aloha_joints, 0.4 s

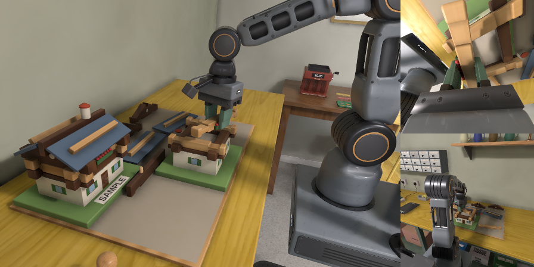R joints -12 0 117 0 63 -60, 405 75 1010, 0 1 -100, 95 -31 0, 30. Torso joints 439. Base. Camera 254 710 1289, 26 -86 -44, -95 -32 6
[-0.210, -0.006, 2.038, 0.007, 1.107, -1.051, 0.31, 0.439, 0.000, 0.000, 0.000]

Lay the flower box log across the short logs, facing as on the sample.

[-0.142, -0.026, 2.134, 0.002, 1.033, -1.428, 0.00, 0.439, 0.000, 0.000, 0.000]
